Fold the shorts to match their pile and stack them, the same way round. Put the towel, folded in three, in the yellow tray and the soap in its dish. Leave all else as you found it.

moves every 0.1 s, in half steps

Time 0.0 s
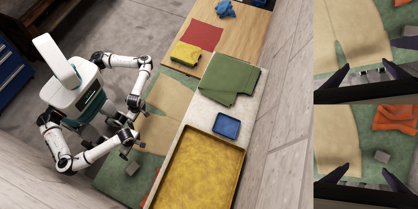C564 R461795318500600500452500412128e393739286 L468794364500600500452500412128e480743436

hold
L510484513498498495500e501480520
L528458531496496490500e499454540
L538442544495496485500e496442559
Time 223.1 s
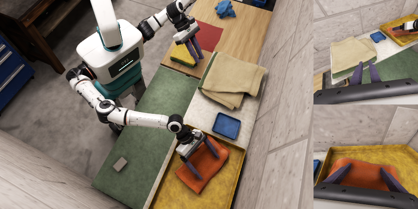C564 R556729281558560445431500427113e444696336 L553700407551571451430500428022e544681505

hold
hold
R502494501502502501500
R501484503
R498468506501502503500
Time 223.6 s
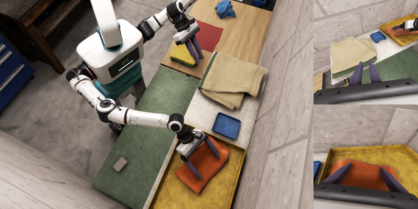C564 R556727282557561445430500428114e445695336 L553700407551571451430500428022e544681505

R490454509503502503490
R480444513505500504486
R471444514506500507476
R460446514506500507500
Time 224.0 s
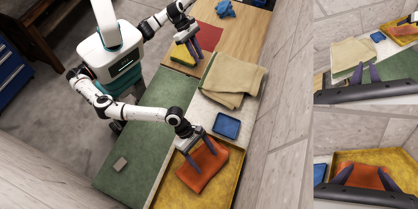C564 R551715285555565447430500429090e444689338 L553700407551571451430500428022e544681505

R456450519506500507491
R449454520508500507500
R446460521508500507500
R443470518506500507500
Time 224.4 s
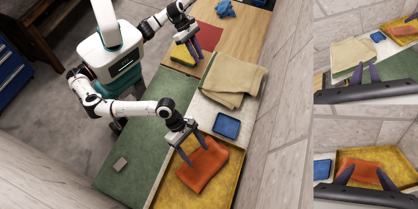C564 R540705289551570450430500428084e436682336 L553700407551571451430500428022e544681505

R446482515506500507500
R466492510
hold
hold
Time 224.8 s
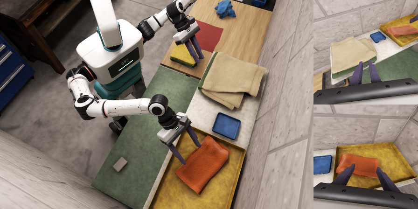C564 R533704291550572451430500428084e429679333 L553700407551571451430500428022e544681505

hold
hold
hold
R500498500
hold
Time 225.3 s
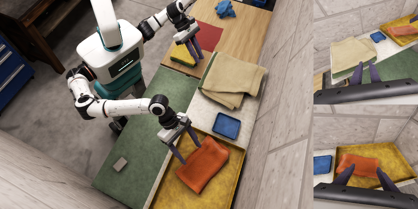C564 R534704291550572451430500428084e430679333 L553700407551571451430500428022e544681505

hold
hold
R515516495499498497516
R532534491495498496500
R539542490495498496500
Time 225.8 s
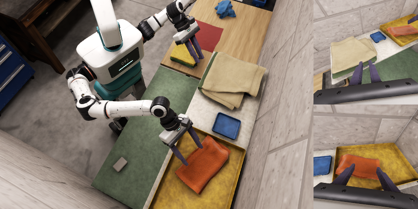C564 R537707290551571451431500428084e431681333 L553700407551571451430500428022e544681505

R538540492496496494500
R536540491494496493500
R536540491494496493500
R531538493496498494500
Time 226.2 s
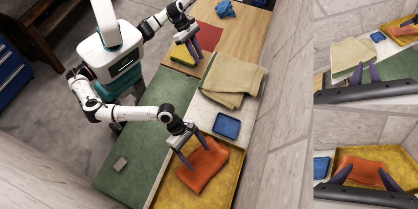C564 R545716288555566450433500426100e435686332 L553700407551571451430500428022e544681505

R524538495495500496500
R521536496497500497500
R520536498497500497500
R513528499
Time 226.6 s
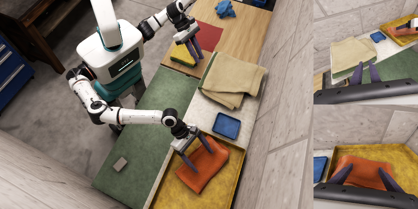C564 R550724287557563448433500426100e438691332 L553700407551571451430500428022e544681505

R504520500
R500514500
R500514500
R502510501
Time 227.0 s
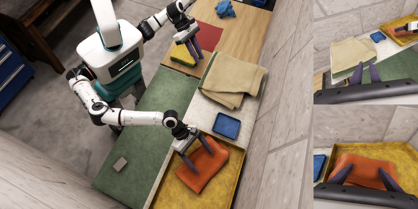C564 R551728287557563448433500426100e438692332 L553700407551571451430500428022e544681505

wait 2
R500500500
hold
R500502500
R500504500
R500506500
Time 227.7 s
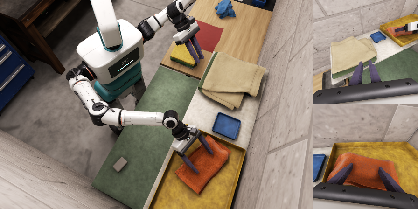C564 R551729287557563448433500426100e438693332 L553700407551571451430500428022e544681505

R500508500
R500508500
hold
R499506497500498500500
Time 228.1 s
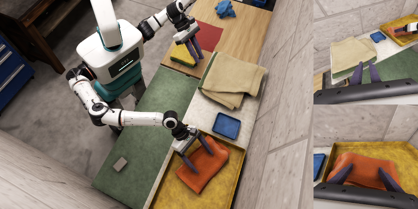C564 R551729287558563448433500426100e438693332 L553700407551571451430500428022e544681505

R498506495500496500500
R496506490502496501500
R494506487502494501500
R493508484500492500500
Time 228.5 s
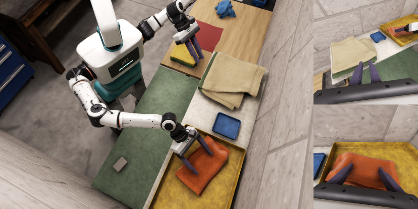C564 R550729286560563450436501424100e436694330 L553700408551571451430500428022e544681505

R492508482499492502500
R489506478501492503500
R490508477502492501500
R490508477500492500500
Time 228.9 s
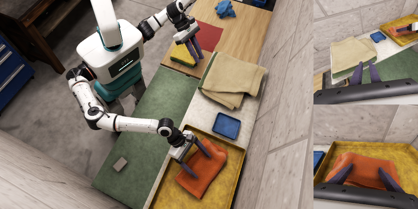C564 R549729282563563454441501420100e433695328 L553700408551571451430500428022e544681505

R490508477499490502500
R490508477501490503500
R490508477502492501500
R489508478500492500500
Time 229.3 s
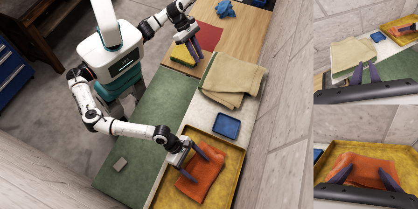C564 R547729278566562459447501415100e431697326 L553700408551571451430500428022e544681505

R489508478499492502500
R490510481501494503500
R492510484501494503500
R493508484
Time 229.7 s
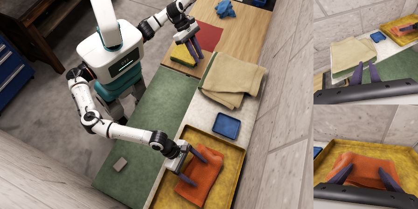C564 R545729275568562462452500413100e429699324 L553700408551571451430500428022e544681505

R494510487501496503500
hold
hold
hold
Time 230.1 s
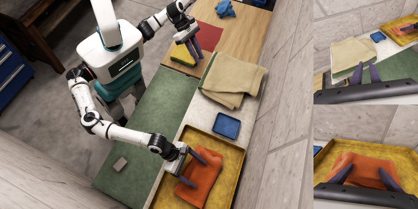C564 R545729274569563464453500412100e429699324 L553700408551571451430500428022e544681505

R499494497500502500500
R500484496498506499500
R506474496497512501500
R514464502498516499500
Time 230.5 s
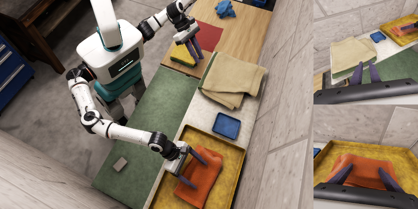C564 R545726273567562460449500414100e431697326 L553700407551571451430500428022e544681505

R526466506499520497500
R534476507497524497500
R541488510497524497500
R540498512497522497500
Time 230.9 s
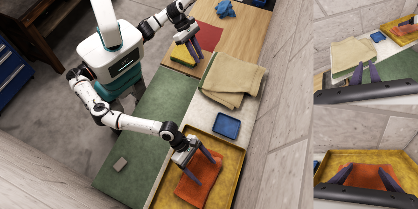C564 R552721275561560449436500423100e441694334 L553700407551571451430500428022e544681505

R527512509496514498500
R512522503498508499500
R503528499
R502528501
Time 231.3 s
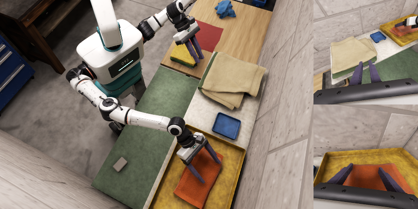C564 R556725276558559444430500429100e447696338 L553700407551571451430500428022e544681505

R500524500
R500522500
R500518500
R498514499
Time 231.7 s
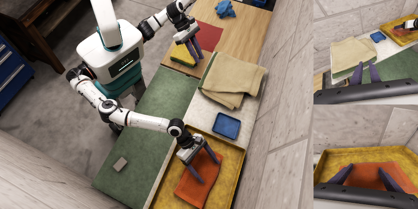C564 R556729276558559443430500428100e446697337 L553700407551571451430500428022e544681505

R498514499
hold
hold
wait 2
R500504500500500504500
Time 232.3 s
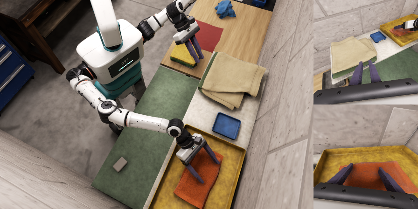C564 R556729276559558443430501428100e445697336 L553700408551571451430500428022e544681505

R499492502502500505500
R496474505502500505500
R489456506502500505492
R472444510504500506500
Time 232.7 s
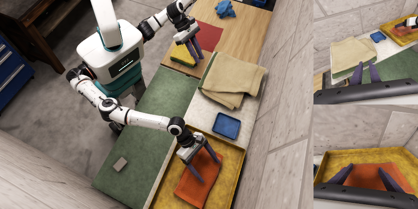C564 R555724277557561444430499428100e447695338 L553700407551571451430500428022e544681505

R457444515506500507486
R448446516506500507500
R446450517508500507500
R440456519508502507500
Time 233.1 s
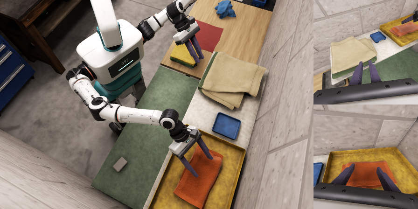C564 R545712280554566447430499428086e438686335 L553700407551571451430500428022e544681505

R435464521506502507500
R429476521504504506500
R431488522505504504500
R458496513
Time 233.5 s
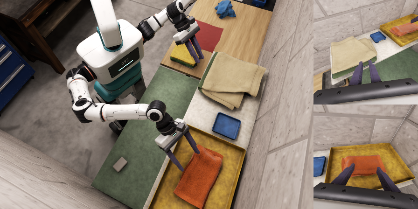C564 R530706285550570448428499430086e425680330 L553700407551571451430500428022e544681505

R486500503
R500502500
hold
R497500501
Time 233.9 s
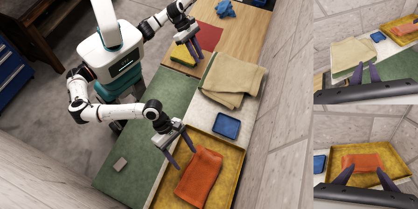C564 R528706286549570449428499430086e423680329 L553700407551571451430500428022e544681505

R483502506500502500500
R467502512500504500500
R457502515500504500500
R457504515500504500500
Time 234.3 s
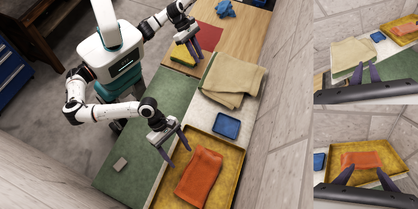C564 R522706288548570447427499432086e417679327 L553700407551571451430500428022e544681505

R457508515500506500500
R456510517500506500500
R455510516500506500500
R454512514500508500500
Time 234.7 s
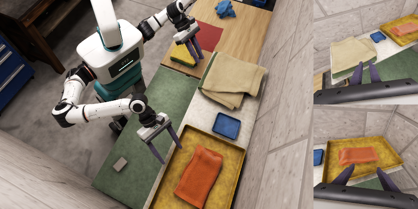C564 R512708291547569445424499435086e408679325 L553700407551571451430500428022e544681505

R454514514500508500500
R453516515500508500500
R451520515500510500500e464496498
R454522514500512500500
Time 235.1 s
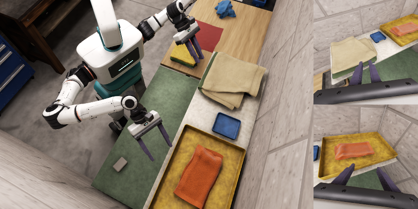C564 R502712295543569442420500440086e399679324 L553700407551571451430500428022e544681505

R454522514500512500500
R452526511500514500500
R453532509500516500500
R454540507498518499500
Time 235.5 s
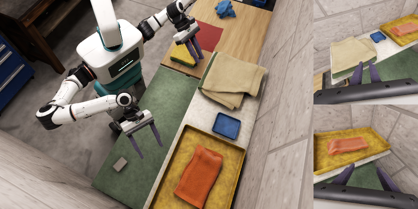C564 R491717297537568437414500449086e393680323 L553700407551571451430500428022e544681505

R454548507498522499500
R454556507498524499500
R455564505497524501500
R455568503499526502500
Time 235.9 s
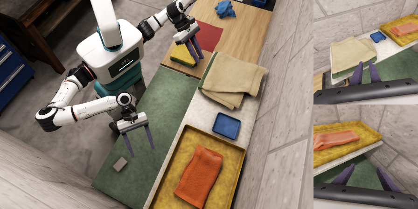C564 R481729299526566430406500465086e392683322 L553700407551571451430500428022e544681505

R456572502500528500500
R458574502498530499500e524512495
R457572504498530499500
R457570504497530501500
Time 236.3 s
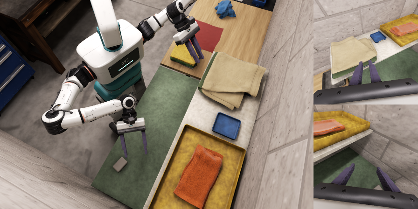C564 R471745299510566425401500486086e397686320 L553700407551571451430500428022e544681505

R458568502497530501500
R458566502497530501500
R457562504498530499500
R459562505498530499500
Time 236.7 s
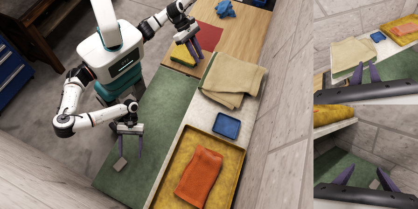C564 R462760300493564423400500509086e404693318 L553700407551571451430500428022e544681505

R462560504497530501500
R464558503497530501500
R464558503497530501500
R466558504499528502500e530522501
